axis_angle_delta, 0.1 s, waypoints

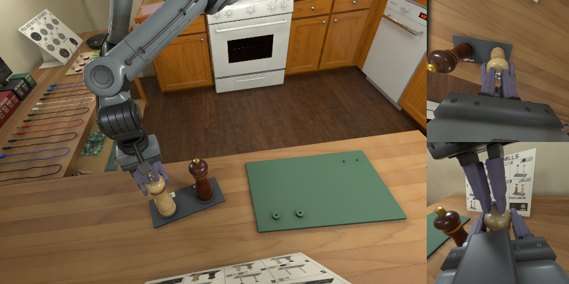R 612 8 156, 65 75 -9, 75 -66 0, 55. L 611 8 193, 0 0 -100, 58 -82 0, 16. Base. Camera 898 328 686, -64 -28 -71, -29 95 -11

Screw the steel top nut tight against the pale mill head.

right position: -0.1 0.0 0.0; rotation: 0.25 -0.97 -0.07 0.2; gripper: 4.5
left position: 0.1 0.0 0.0; rotation: 0.00 0.00 -1.00 50.7; gripper: 0.0
base: 0.0 0.0 0.0
